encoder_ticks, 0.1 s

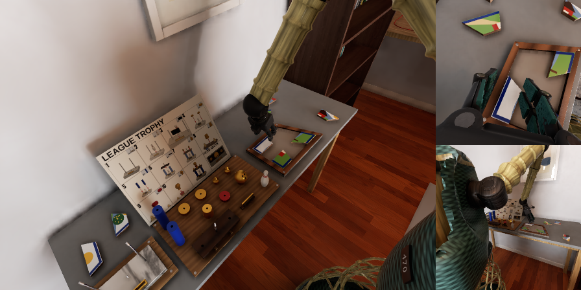R joints 134 31 3 120 -88 -47 -17, 590 -457 65, -7 -42 -91, -98 20 -1, 55. Torso joints 666. Camera 421 223 755, 35 -58 -74, -90 -44 -8
3569,2397,2080,3412,1052,1512,1850,55,666

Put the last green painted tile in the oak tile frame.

3624,2459,2040,3432,945,1587,1717,59,666
